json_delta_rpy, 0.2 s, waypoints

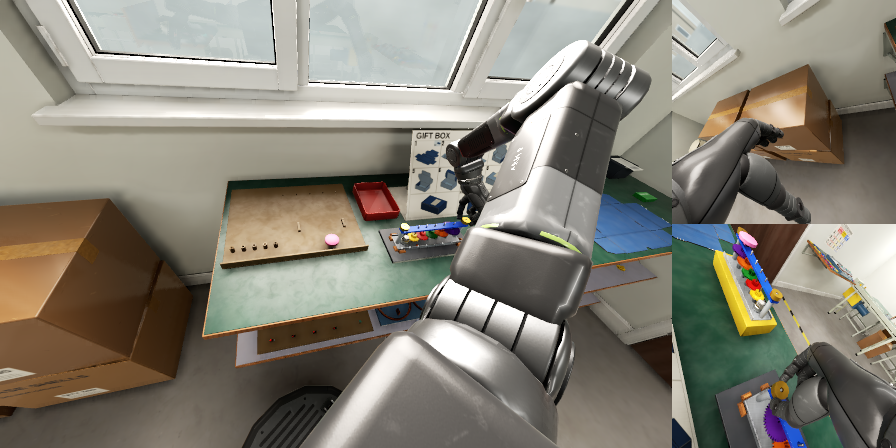R 137 -733 97, 0 0 -100, -100 -8 0, 13, tips 15 28 124, 15 66 126, 6 45 63, -10 43 56, -22 42 51. L 451 241 248, 0 0 -100, -100 0 0, 96, tips 15 12 123, 21 -106 124, 4 -106 125, -13 -107 122, -28 -104 102. Base. Head -46 41. Camera 122 -62 559, 42 -54 -73, -71 -70 10

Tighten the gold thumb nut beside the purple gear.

{"right": {"position": {"x": 0.4, "y": -0.3, "z": 5.2}, "rotation": {"roll": -0.1, "pitch": -0.2, "yaw": 27.2}, "grip": 0.16, "thumb": {"thumb_x": 0.0, "thumb_y": -1.9, "thumb_z": 0.0}, "index": {"index_x": 0.1, "index_y": 1.3, "index_z": -0.1}, "middle": {"middle_x": 0.0, "middle_y": 0.1, "middle_z": 0.0}, "ring": {"ring_x": 0.2, "ring_y": -0.5, "ring_z": 0.1}, "little": {"little_x": 0.7, "little_y": -0.9, "little_z": 0.8}}, "left": {"position": {"x": 0.3, "y": 0.4, "z": -0.5}, "rotation": {"roll": -0.1, "pitch": 0.0, "yaw": 0.0}}}
